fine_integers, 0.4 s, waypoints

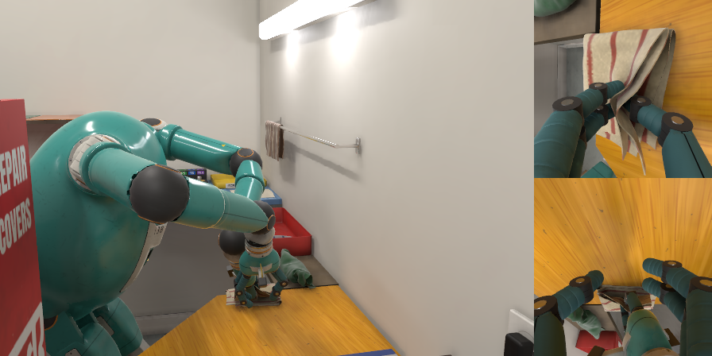R 408 -186 785, 2 39 -92, -99 -12 -8, 40, tips 0 -29 146, 12 28 147, -12 28 146. L 387 -22 730, 18 58 -79, 18 -81 -56, 0, tips 0 5 147, 12 -7 148, -12 -5 147. Base. Camera 410 -1317 1276, 1 98 -18, 100 -1 0
40825,-18627,78530,-21134,18446,3456,4014,0,-2916,14550,1152,2813,14662,-1151,2804,14638,38706,-2240,72982,-25067,-1528,-2953,0,0,522,14655,1152,-682,14811,-1151,-545,14738,0,0,0

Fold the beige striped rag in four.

40829,-18633,78530,-21133,18447,3455,4031,0,-2926,14547,1152,2823,14656,-1151,2814,14632,38737,-2150,73272,-25209,-1557,-2947,1167,0,1838,14547,1152,-1693,14608,-1152,-1655,14633,-7,21,3
